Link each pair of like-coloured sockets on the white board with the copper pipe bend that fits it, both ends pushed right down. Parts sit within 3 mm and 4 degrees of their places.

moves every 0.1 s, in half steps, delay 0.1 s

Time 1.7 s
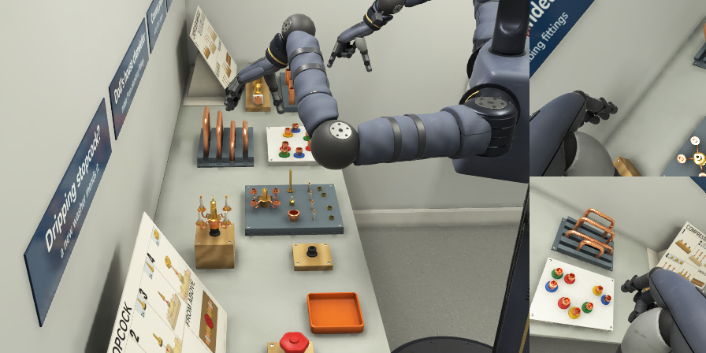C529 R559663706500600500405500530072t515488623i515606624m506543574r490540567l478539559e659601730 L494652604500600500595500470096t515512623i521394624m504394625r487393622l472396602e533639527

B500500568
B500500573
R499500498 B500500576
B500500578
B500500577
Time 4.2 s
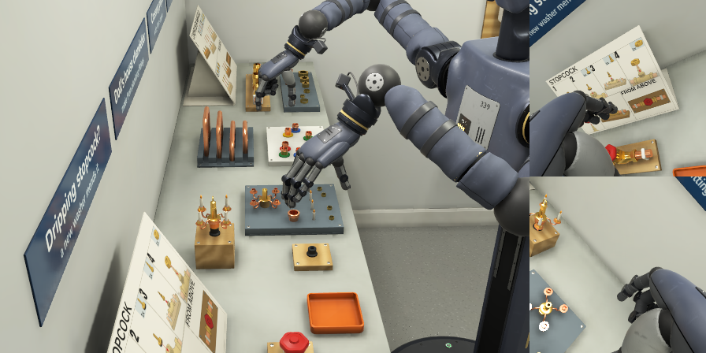C529 R504666645499600499404499471048t515503625i515588626m506543574r490540567l478539559e577613715 L524653509500600500594500535096t515512623i521394624m504394625r487393622l472396602e604639472

R463516589501510502500t500511500i500488500e518584527
R466516581501510502500t500511500i500488500e521530513
R465514584503510501500t500509500i500488500e526480506
R464514591501510502500t500509500i500488500
R460516597502510504500t500509500i500495500
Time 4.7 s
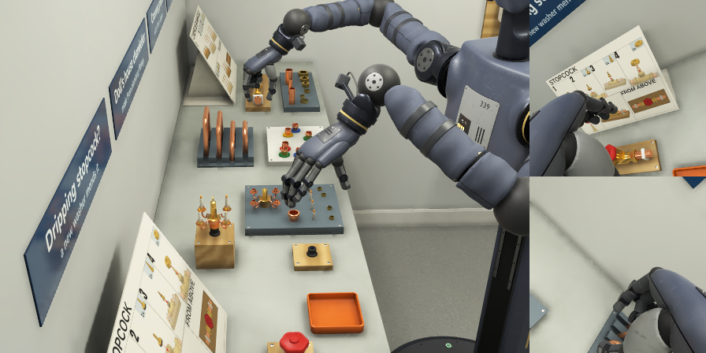C529 R494670669498600499402498479023t515519625i515570626m506543574r490540567l478539559e583626722 L524653509500600500594500535096t515512623i521394624m504394625r487393622l472396602e604639472

R459516599502512504500t500511500i500495500
R459518599501512502500t500503499i500494499r500500499
R458520597501512502500t501512496i502483495m500500498r500500497l501500498
R459524595499512503500t500503499i500497499m500501500r500500499l501500500
R461532594500514504500t501509498i501494498m500500499r500501499l500500499
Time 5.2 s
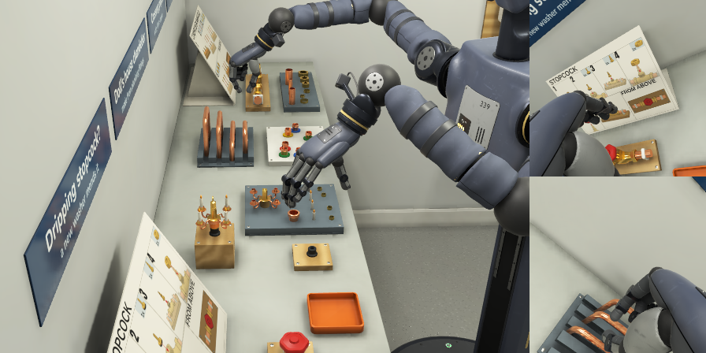C529 R482676695496600499401496490001t516533623i517554623m506543573r490540565l479539558e585625722 L524653509500600500594500535096t515512623i521394624m504394625r487393622l472396602e604639472

R464544586502512504500t499496502i498509503m500500501r500500501l500500501
R468564576t500499501i500502501
R476580553t499496502i499507502m500500501
R488590524500502500500
R498582505
